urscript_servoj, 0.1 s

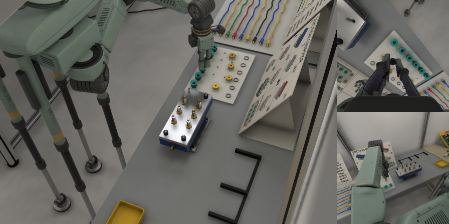R joints -108 111 73 114 65 96 -62, 513 296 967, 0 1 -100, -79 62 0, 13. Torso joints 605. Base. Camera 1073 -720 2029, -39 53 -75, 85 52 -8
servoj([-1.8824, 1.9319, 1.2775, 1.9882, 1.1302, 1.6728, -1.0868])
rq_move(227)
set_torso([0.605])
set_base([0.000, 0.000, 0.0000])

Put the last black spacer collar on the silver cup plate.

servoj([-1.8312, 1.9372, 1.2019, 2.0503, 1.0730, 1.7035, -1.2264])
rq_move(240)
